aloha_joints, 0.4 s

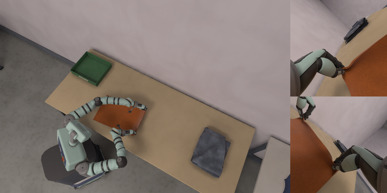R joints 122 48 -96 113 83 -121 158, 627 -97 884, 43 -18 -88, 81 -34 47, 0, tips 14 33 105, 18 44 106, 3 44 106. L joints 100 40 -63 54 89 -34 10, 824 69 883, 40 -25 -88, -74 48 -47, 0, tips 12 -31 105, 18 -41 105, 4 -38 106. Torso joints 93. Base. Camera 454 -600 2741, 21 39 -90, 90 -44 2
[1.740, 0.702, -1.092, 0.937, 1.546, -0.588, 0.183, 0.00, 0.012, -0.031, 0.105, 0.018, -0.041, 0.105, 0.004, -0.038, 0.106, 2.135, 0.843, -1.675, 1.968, 1.447, -2.111, 2.757, 0.00, 0.014, 0.033, 0.105, 0.018, 0.044, 0.106, 0.003, 0.044, 0.106, 0.093, 0.000, 0.000, 0.000]

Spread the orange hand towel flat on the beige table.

[1.731, 0.674, -1.087, 0.900, 1.550, -0.572, 0.150, 0.00, 0.017, -0.062, 0.088, 0.015, -0.021, 0.094, 0.005, -0.028, 0.099, 2.113, 0.847, -1.674, 1.955, 1.429, -2.087, 2.745, 0.00, 0.017, 0.067, 0.087, 0.016, 0.021, 0.094, 0.004, 0.031, 0.099, 0.093, 0.000, 0.000, 0.000]
